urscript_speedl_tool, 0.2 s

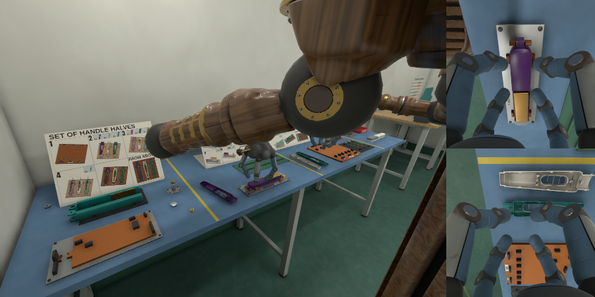R 568 410 1056, 0 100 0, 22 0 98, 48, tips 0 -34 179, 34 0 179, 0 34 179, -34 0 179. L 165 474 803, 0 100 0, -97 0 24, 61, tips 0 40 179, 40 0 179, 0 -40 179, -40 0 179. Base. Camera 1339, 1 39 92, 100 -2 0

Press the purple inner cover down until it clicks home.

speedl(in_tool([0.000, 0.000, 0.000, 0.00, 0.00, 0.00]), a=5) # right
rq_move(192) # right
set_thumb([0.000, 0.000, 0.000]) # right
set_index([0.000, 0.000, 0.000]) # right
set_middle([0.000, 0.000, 0.000]) # right
set_ring([0.000, 0.000, 0.000]) # right
speedl(in_tool([0.009, 0.008, -0.042, 0.00, 0.00, 0.00]), a=5) # left
rq_move(176) # left
set_thumb([0.000, 0.000, 0.000]) # left
set_index([-0.006, 0.003, 0.000]) # left
set_middle([0.000, 0.000, 0.000]) # left
set_ring([0.000, 0.000, 0.000]) # left
set_base([0.000, 0.000, 0.00])
